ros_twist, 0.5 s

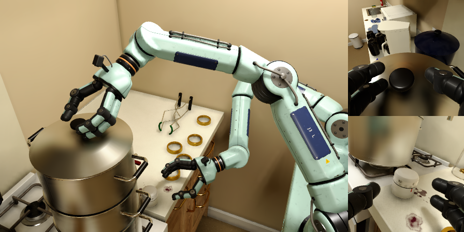R 597 114 66, 70 68 -21, 71 -68 19, 82, tips 0 -53 177, 15 51 178, -15 52 178. L 726 379 500, 30 82 -48, 94 -34 0, 62, tips 0 42 176, 15 -43 178, -15 -41 178. Camera 253 833 951, 34 -74 -58, -91 -42 -1

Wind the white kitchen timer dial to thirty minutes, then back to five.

right_twist: {linear: {x: 0.000, y: 0.000, z: 0.000}, angular: {x: 0.00, y: 0.00, z: 0.00}}
right_gripper: {position: 0.083}
right_thumb: {thumb_x: 0.000, thumb_y: 0.000, thumb_z: 0.000}
right_index: {index_x: 0.000, index_y: 0.000, index_z: 0.000}
right_middle: {middle_x: 0.000, middle_y: 0.000, middle_z: 0.000}
left_twist: {linear: {x: -0.007, y: -0.019, z: 0.012}, angular: {x: 0.00, y: 0.00, z: 0.00}}
left_gripper: {position: 0.072}
left_thumb: {thumb_x: 0.000, thumb_y: 0.013, thumb_z: 0.000}
left_index: {index_x: 0.000, index_y: -0.015, index_z: 0.000}
left_middle: {middle_x: 0.000, middle_y: -0.015, middle_z: 0.000}
